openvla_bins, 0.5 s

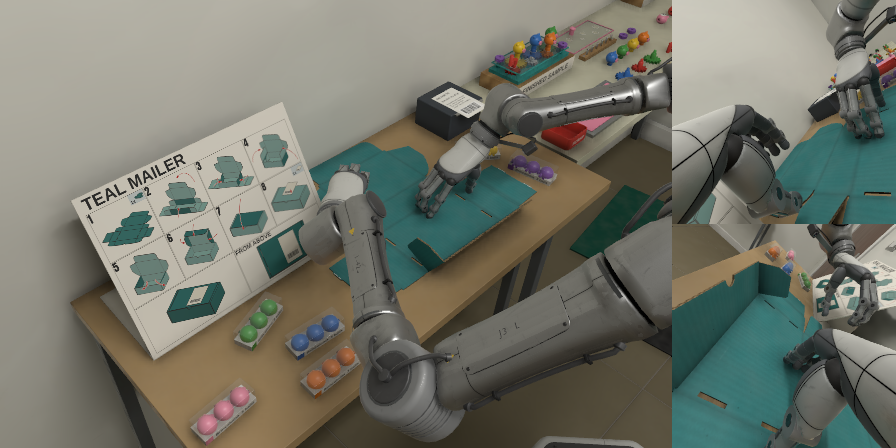R 244 -49 1382, -9 67 74, -83 36 -43, 104, tips 8 -13 132, 23 111 135, 5 111 134, -11 113 131. L 41 -41 1272, 11 20 97, -16 97 -18, 58, tips 13 -15 134, 25 -89 136, 6 -90 135, -11 -91 131. Base. Camera 916, 0 -73 -68

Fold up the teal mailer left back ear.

128 128 128 128 128 128 255 128 128 128 128 128 128 128 128 128 128 128 128 118 157 142 128 128 128 150 128 128 128 128 128 128 128 128 128 128 128 128 128 128 128
